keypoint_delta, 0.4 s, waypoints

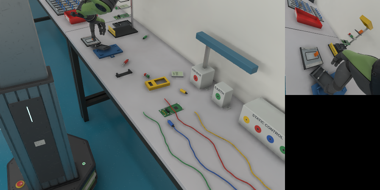R -255 749 1445, 5 100 -5, 39 3 92, 71, tips 15 4 124, 24 90 125, 7 90 125, -10 40 66. Base. Camera 1635, 0 64 77, 100 0 0

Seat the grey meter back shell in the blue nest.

R488502520488493491526500468t500500500i500500500m500500500r500500500 B500500500
